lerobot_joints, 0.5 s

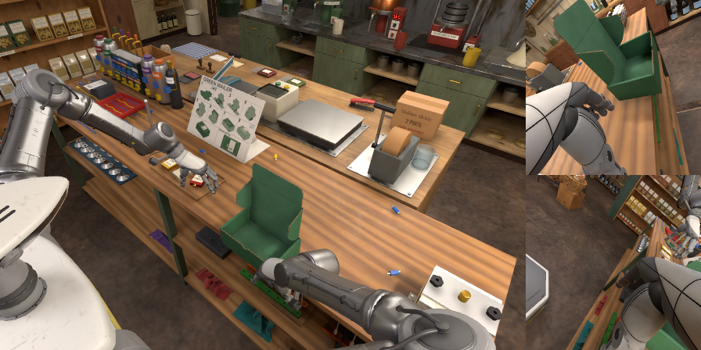R joints 93 70 -109 132 106 -24 -35, 467 -150 110, 0 2 -100, -8 100 2, 73, tips 9 -10 133, 16 112 134, 6 47 80, -11 43 71. L joints 103 74 -141 101 -1 21 85, 605 305 136, 0 0 -100, -50 87 0, 104, tips 9 10 133, 25 -112 135, 6 -112 136, -11 -112 132. Torso joints 764. Base. Camera 101 -423 935, 58 48 -65, 64 -77 0
{"right_j1.pos": 92.5, "right_j2.pos": 69.9, "right_j3.pos": -109.5, "right_j4.pos": 132.0, "right_j5.pos": 106.3, "right_j6.pos": -23.9, "right_j7.pos": -34.6, "right_grip.pos": 71, "right_thumb_x.pos": 8.8, "right_thumb_y.pos": -10.1, "right_thumb_z.pos": 132.7, "right_index_x.pos": 16.3, "right_index_y.pos": 112.0, "right_index_z.pos": 134.3, "right_middle_x.pos": 6.2, "right_middle_y.pos": 47.3, "right_middle_z.pos": 80.1, "right_ring_x.pos": -10.6, "right_ring_y.pos": 43.4, "right_ring_z.pos": 70.9, "left_j1.pos": 103.4, "left_j2.pos": 74.3, "left_j3.pos": -140.6, "left_j4.pos": 100.8, "left_j5.pos": -1.3, "left_j6.pos": 21.4, "left_j7.pos": 84.8, "left_grip.pos": 100, "left_thumb_x.pos": 8.8, "left_thumb_y.pos": 9.9, "left_thumb_z.pos": 133.1, "left_index_x.pos": 24.7, "left_index_y.pos": -112.2, "left_index_z.pos": 134.9, "left_middle_x.pos": 6.3, "left_middle_y.pos": -112.2, "left_middle_z.pos": 135.5, "left_ring_x.pos": -11.2, "left_ring_y.pos": -111.5, "left_ring_z.pos": 131.8, "t1.pos": 764.3, "forward.pos": 0.0, "left.pos": 0.0, "turn_left.pos": 0.0}

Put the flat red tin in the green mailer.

{"right_j1.pos": 92.6, "right_j2.pos": 69.5, "right_j3.pos": -109.5, "right_j4.pos": 131.8, "right_j5.pos": 106.1, "right_j6.pos": -23.9, "right_j7.pos": -34.2, "right_grip.pos": 71, "right_thumb_x.pos": 9.1, "right_thumb_y.pos": -10.1, "right_thumb_z.pos": 132.8, "right_index_x.pos": 16.1, "right_index_y.pos": 112.1, "right_index_z.pos": 133.8, "right_middle_x.pos": 6.2, "right_middle_y.pos": 47.3, "right_middle_z.pos": 80.0, "right_ring_x.pos": -10.6, "right_ring_y.pos": 43.4, "right_ring_z.pos": 70.8, "left_j1.pos": 103.0, "left_j2.pos": 74.3, "left_j3.pos": -140.4, "left_j4.pos": 100.4, "left_j5.pos": -1.1, "left_j6.pos": 21.7, "left_j7.pos": 84.5, "left_grip.pos": 100, "left_thumb_x.pos": 8.9, "left_thumb_y.pos": 9.5, "left_thumb_z.pos": 133.4, "left_index_x.pos": 24.4, "left_index_y.pos": -112.7, "left_index_z.pos": 135.2, "left_middle_x.pos": 6.2, "left_middle_y.pos": -112.0, "left_middle_z.pos": 135.3, "left_ring_x.pos": -11.0, "left_ring_y.pos": -113.0, "left_ring_z.pos": 131.4, "t1.pos": 764.3, "forward.pos": 12.8, "left.pos": 61.7, "turn_left.pos": -2.5}
